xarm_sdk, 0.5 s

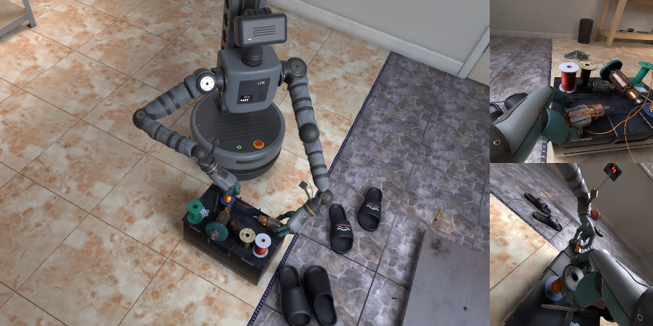R 391 -158 241, 8 8 -99, 63 77 11, 27, tips 16 24 123, 24 70 125, 7 63 125, -10 43 55, -22 42 50. L 550 -5 190, -37 -54 -76, -80 60 -4, 34, tips 16 -21 125, 24 -71 126, 6 -68 126, -10 -43 56, -22 -42 51. Camera 1254 -508 1595, -57 26 -78, 29 95 11
right.set_servo_cartesian([391.0, -158.3, 241.4, 173.5, 0.5, 140.7])
right.set_gripper_position(240)
right.move_thumb(15.6, 24.4, 123.1)
right.move_index(24.2, 69.7, 124.7)
right.move_middle(6.5, 63.4, 124.8)
right.move_ring(-9.9, 42.7, 55.5)
right.move_little(-21.9, 42.0, 50.4)
left.set_servo_cartesian([550.3, -5.1, 190.4, -177.3, -40.8, -128.9])
left.set_gripper_position(302)
left.move_thumb(16.2, -20.6, 124.9)
left.move_index(24.1, -71.2, 126.0)
left.move_middle(6.5, -68.2, 125.7)
left.move_ring(-10.3, -43.3, 55.6)
left.move_little(-22.1, -41.8, 51.1)

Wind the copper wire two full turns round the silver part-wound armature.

right.set_servo_cartesian([391.0, -158.3, 241.8, 173.5, 0.4, 140.7])
right.set_gripper_position(109)
right.move_thumb(17.6, 50.4, 115.1)
right.move_index(22.1, 55.0, 120.9)
right.move_middle(5.5, 53.4, 120.8)
right.move_ring(-10.1, 43.0, 55.2)
right.move_little(-21.6, 42.0, 50.4)
left.set_servo_cartesian([550.0, -5.5, 189.6, -177.3, -40.8, -128.9])
left.set_gripper_position(170)
left.move_thumb(17.9, -57.3, 112.5)
left.move_index(21.5, -51.2, 120.3)
left.move_middle(5.7, -50.9, 118.6)
left.move_ring(-10.6, -42.6, 56.0)
left.move_little(-21.3, -40.9, 51.9)
